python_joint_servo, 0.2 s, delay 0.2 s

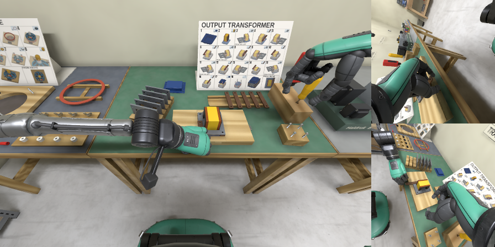R joints 36 64 6 121 100 -96 -1, 397 -263 249, -12 12 -98, 71 71 0, 25, tips 15 19 124, 15 75 125, 6 43 74, -10 40 66, -21 39 60. L joints 86 44 -97 131 54 -44 -10, 369 -36 45, 42 -7 -90, 15 99 0, 15, tips 15 -26 124, 15 -68 125, 7 -43 74, -10 -40 65, -22 -39 59. Torso joints 223. Base. Head 0 42. Camera 147 0 448, 64 0 -77, 0 -100 0
right.servo_j([0.630, 1.112, 0.106, 2.108, 1.745, -1.675, -0.023])
right.gripper.move(0.025)
right.move_thumb(0.015, 0.019, 0.124)
right.move_index(0.015, 0.075, 0.125)
right.move_middle(0.006, 0.043, 0.074)
right.move_ring(-0.010, 0.040, 0.066)
right.move_little(-0.021, 0.039, 0.060)
left.servo_j([1.508, 0.770, -1.690, 2.287, 0.942, -0.760, -0.173])
left.gripper.move(0.015)
left.move_thumb(0.015, -0.026, 0.124)
left.move_index(0.015, -0.068, 0.125)
left.move_middle(0.007, -0.043, 0.074)
left.move_ring(-0.010, -0.040, 0.065)
left.move_little(-0.022, -0.039, 0.059)
torso.move(0.223)
base.move(0.000, 0.000, 0.000)
head.move(-0.003, 0.733)

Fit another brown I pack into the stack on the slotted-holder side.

right.servo_j([0.631, 1.113, 0.106, 2.108, 1.745, -1.675, -0.023])
right.move_middle(0.006, 0.044, 0.074)
right.move_ring(-0.010, 0.040, 0.065)
left.servo_j([1.510, 0.766, -1.688, 2.280, 0.949, -0.759, -0.176])
left.move_ring(-0.010, -0.040, 0.066)
left.move_little(-0.021, -0.039, 0.059)
